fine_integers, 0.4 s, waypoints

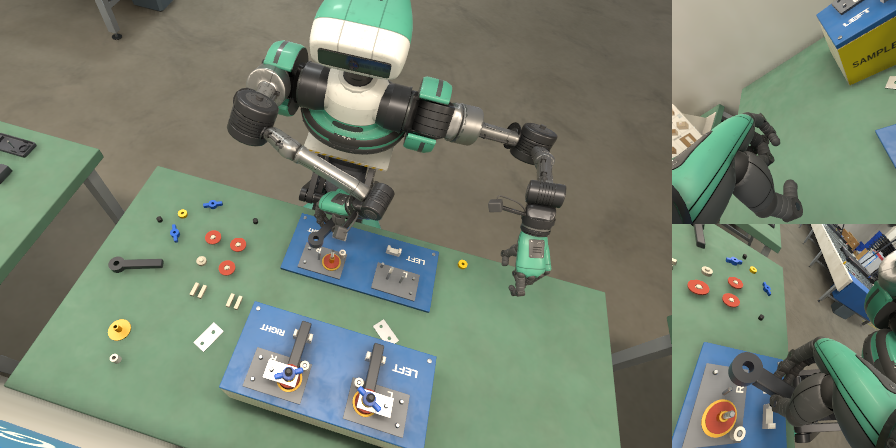R 391 33 128, -1 -1 -100, -40 -92 1, 16, tips 15 30 124, 24 61 126, 7 62 125, -10 43 56, -22 42 51. L 421 481 173, 0 -1 -100, -96 -27 0, 31, tips 16 -15 108, 16 -79 108, 7 -44 74, -10 -40 66, -22 -39 60. Base. Camera 912 128 990, -52 -8 -85, -27 96 8
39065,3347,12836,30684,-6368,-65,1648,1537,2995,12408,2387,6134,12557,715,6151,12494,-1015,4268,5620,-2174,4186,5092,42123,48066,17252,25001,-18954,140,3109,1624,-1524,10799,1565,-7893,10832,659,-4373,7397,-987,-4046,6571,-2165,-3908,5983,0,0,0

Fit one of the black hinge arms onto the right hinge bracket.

38664,5996,11998,31320,-203,-94,186,1848,5182,11624,2180,4912,12141,589,5184,12070,-1028,4296,5604,-2108,4101,5171,42119,48080,17289,25001,-18956,154,3101,1608,-1513,10752,1543,-7918,10802,660,-4397,7361,-990,-4042,6521,-2147,-3910,5995,7,-5,0
